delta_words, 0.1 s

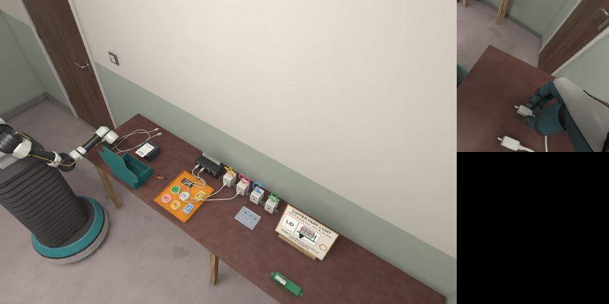R -806 1589 1360, -5 100 -5, -66 0 75, 6, tips 15 36 125, 24 58 126, 6 55 125, -10 40 58, -21 40 53. Base. Camera 1617, 3 76 65, 100 -4 0

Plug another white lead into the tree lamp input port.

R right 2 up 31 away 5 cw 1 close 6t503528488i497486494m500489494r500501498l500500500 B500500500
